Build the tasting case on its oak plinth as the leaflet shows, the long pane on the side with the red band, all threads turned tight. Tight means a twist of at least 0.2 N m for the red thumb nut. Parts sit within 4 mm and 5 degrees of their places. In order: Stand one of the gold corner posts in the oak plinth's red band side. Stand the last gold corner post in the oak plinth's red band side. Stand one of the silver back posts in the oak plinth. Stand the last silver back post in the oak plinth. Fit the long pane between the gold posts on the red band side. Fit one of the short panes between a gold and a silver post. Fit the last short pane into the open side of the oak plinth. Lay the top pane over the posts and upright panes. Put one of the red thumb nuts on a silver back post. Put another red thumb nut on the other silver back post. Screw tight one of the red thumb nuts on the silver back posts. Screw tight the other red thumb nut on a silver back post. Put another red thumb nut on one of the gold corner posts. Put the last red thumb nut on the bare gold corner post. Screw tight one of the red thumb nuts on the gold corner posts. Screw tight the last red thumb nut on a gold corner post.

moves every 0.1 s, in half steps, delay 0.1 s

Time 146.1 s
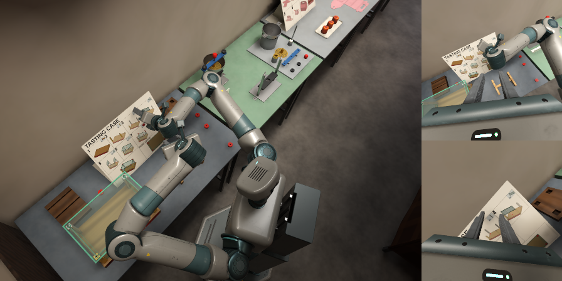C561 R437797457442551564573567513043e521774483 L478748390470577556588499548042e451733294

R613570549495498463500e598454541 L369506476484486490500e489510462
R616570550495498463500e593484540 L370514478484486490500e493510467
R615568548495498463500e588510541 L374526477484486490500
R615568548495496465500e589524538 L379542476484486490500
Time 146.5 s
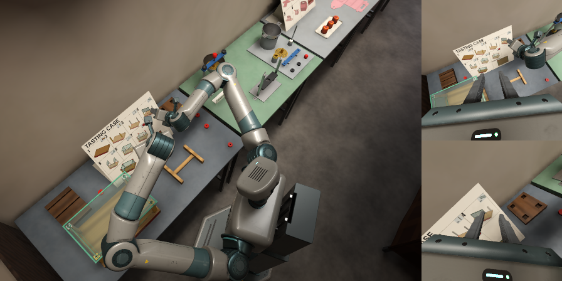C561 R456809466453563561585551513043e539765490 L455750386471584546584499555042e449736288

R612568548495496465500 L386560478484486490500
R613568549496496464500 L397578479484486490500
R613566549496496464500 L409594481485486489500
R615566548498496466500 L421604480485486489500
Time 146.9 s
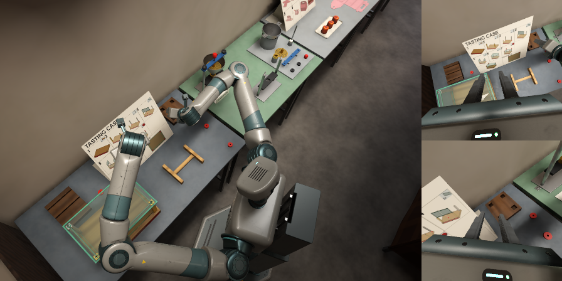C561 R475821475465573558593533514043e554770497 L436760383474590535579499561042e446742286

R615566548498496466500 L428610482487486487500
R613564546498496466500 L434612482487488487500
R608560546498498466500 L435614484487488487500
R594558542497498471500 L435614484487488487500
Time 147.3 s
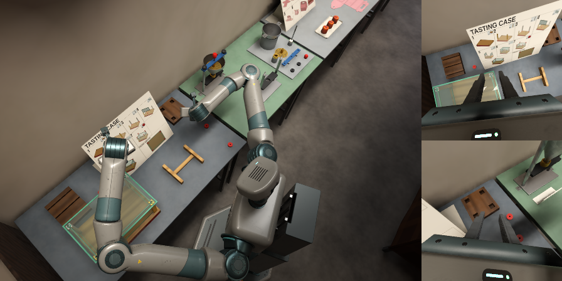C561 R494833483479580556598514517043e570777501 L424779380480594526574498567042e441752286

R576558539498498476500 L435614484488488489500
R552556532499498483500 L435612484488488489500
R530554527 L435612484488488489500
R512542518 L435612484487488487500
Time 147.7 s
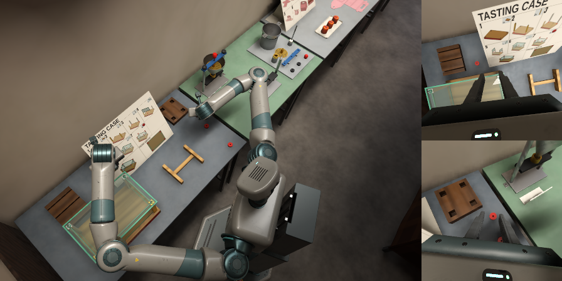C561 R507843490489583555598501518043e582783502 L412799378485597517569498572042e438762288

R503524510 L436614485487488487500
L436614485487488487500
L435612484488488489500
L438608484488488489500
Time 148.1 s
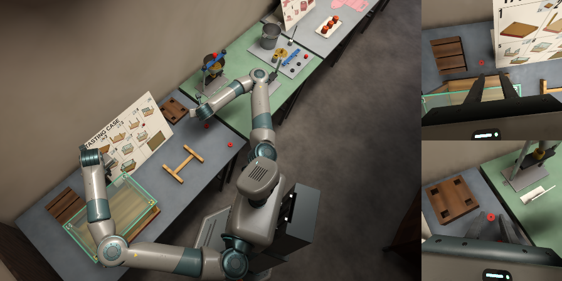C561 R507847492490583555598500518043e584785502 L401818376492599509564498577042e436772292

L439604486487490490500
L449596488488492492500
L461586491492494494500
L475574492495494497500
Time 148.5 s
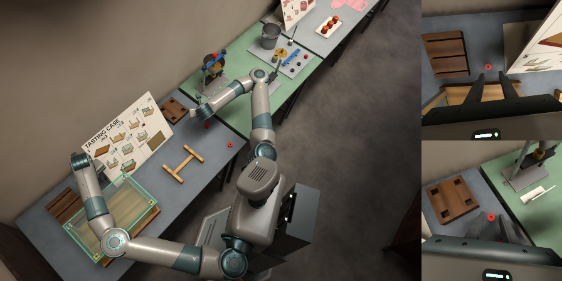C561 R507847492490583555598500518043e585785502 L391836374499600501559500581042e435780300

L486560493
L495546497
L499528498
L500514497
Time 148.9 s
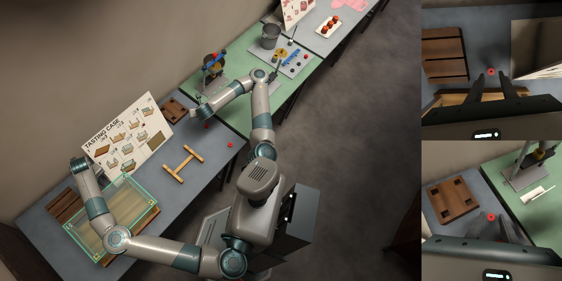C561 R507847492490583555598500518043e585785502 L388847373500600499557500582042e435786303

hold
hold
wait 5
R501496494
R499496493
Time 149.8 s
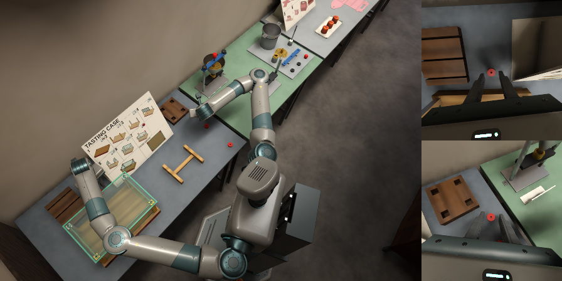C561 R507847492490583555598500518043e585785502 L388848373500600499557501582042e435787303

hold
hold
hold
hold
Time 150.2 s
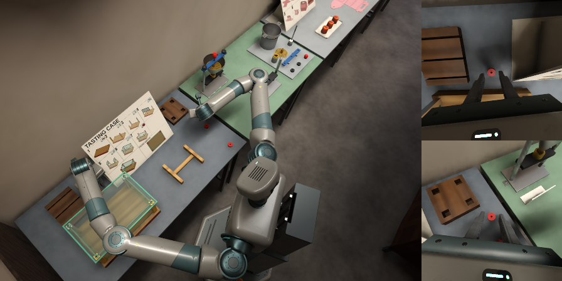C561 R507847492490583555598500518043e584785502 L388848373500600499557501582042e435787303

R499520506 L503522497
R499540514e500506500 L502544496
R498550520 L502560496
R498544520 L500552497
R499528511500500500500 L500534497
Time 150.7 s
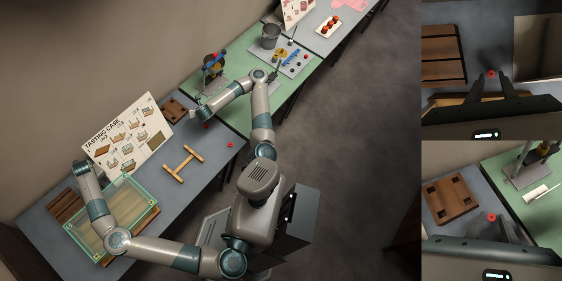C561 R507853494490583555598500518043e584786502 L388854373500600499557501582042e435791302

hold
hold
hold
R502498499500500500460 L503498497502500499460
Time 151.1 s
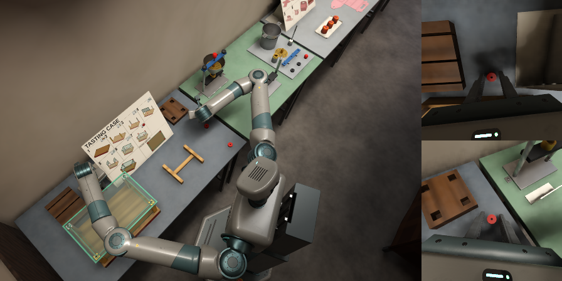C561 R506856495490583555598500518043e585787502 L388858373500600499557501582042e435793302

R502498499500500500460 L502498499502500499460
R502498499500500500469 L502498499500500500460
hold
hold
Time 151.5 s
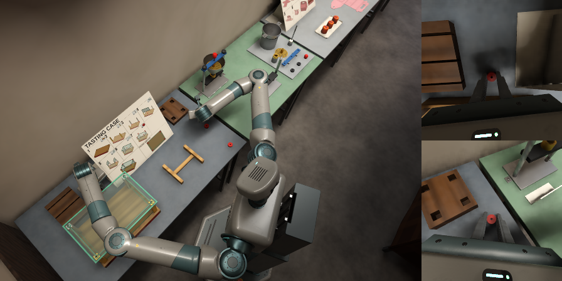C561 R506857495490583555598500518026e585787502 L388858373500600500557500582026e435793302

hold
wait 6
R495474488500496500500 L503472497500496500500
R485452476500492500500 L502448496500488500500
R462440448500480500500 L501426492500476500500
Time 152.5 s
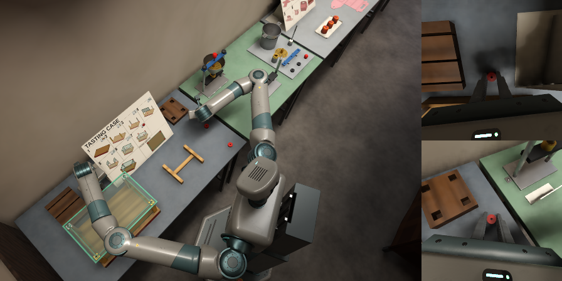C561 R506855495489583555598500519026e585787502 L388857373500600499556501583026e435793302

R444444422500470500500 L500422487500460500500
R426450403500462500500 L497414484500446500500
R419452396500460500500e404460491 L496402480500432500500
R418452391500458500500e399456485 L497388477500422500500
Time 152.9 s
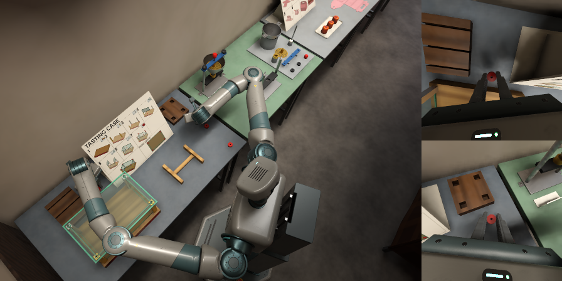C561 R496846482480583552594500535026e576783502 L387843372500600499535500594026e435786302

R420452390500458500500e402454482 L497376474500414500500
R421452389500458500500e404456478 L496370473500410500500
R421454389498458501500e406460471 L496370470500408500500
R420452390498458501500e409462469 L492376462500402500500
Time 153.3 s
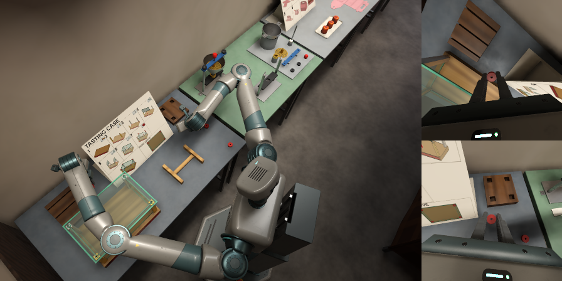C561 R482838464469583546582500557026e559775499 L386823368500600500486500599026e436775301

R420452390498458501500e411462464 L489386449500396500500e517430496
R421452389501458502500e414462462 L484406430500392500500e512434477
R421454389500456500500e418460457 L480428413498390501500
R421452386500456500500 L476458395500392500500
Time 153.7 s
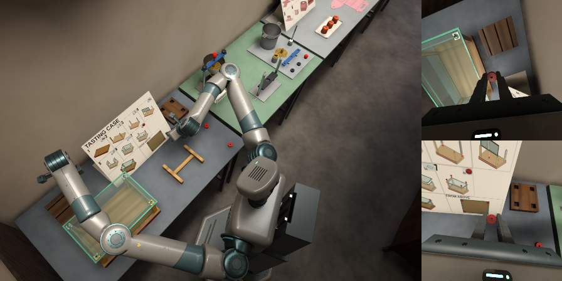C561 R469831446458583537566500575026e544768493 L384804359500600500432500573026e439763300

R420452387498458501500 L473480385500394500500e499486423
R423452387498458501500 L469502380500402500500e498490419
R423452387500458503500 L470512385500410500500
R424452389500458503500 L476516398500422500500
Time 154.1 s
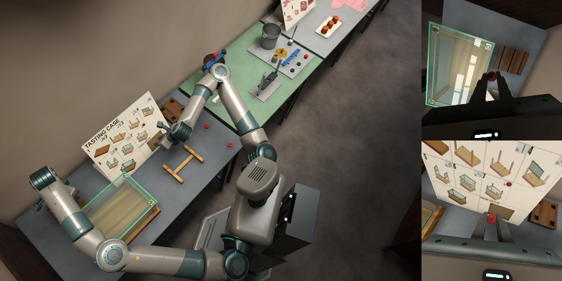C561 R455823427451583525545500589026e531761485 L379801341500600500402500521026e439758286

R424452389500458503500 L480516410500434500500
R424452389498458501500 L484522427498448501500
R424452389500458500500 L488532445498460501500
R424452389500456500500 L493542467500474500500
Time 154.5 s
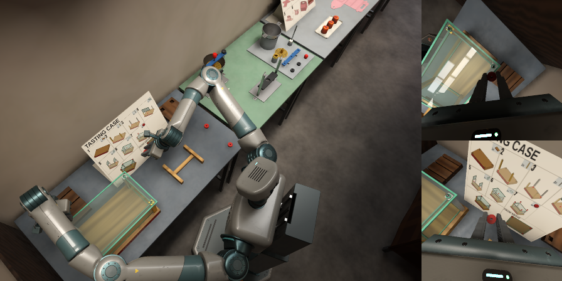C561 R442815408446583512522500598026e519757476 L375805326500600500401500483026e439759274

R425454391498458501500e442488442 L499544483500486500500
R429454392498458501500e446488441 L502534493
R434458398500462503500
R444472414500466503500
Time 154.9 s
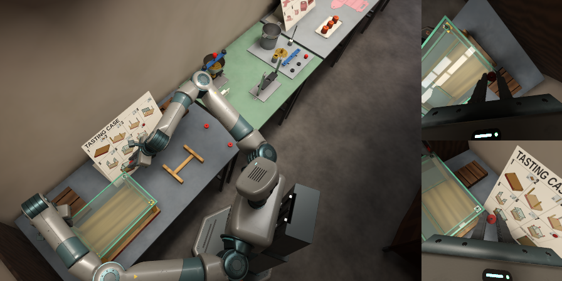C561 R429808390445583499498500600026e509754466 L374812323500600500403500474026e438763269

R457490432500474503500
R473514458498482501500
R488530479
R496528493
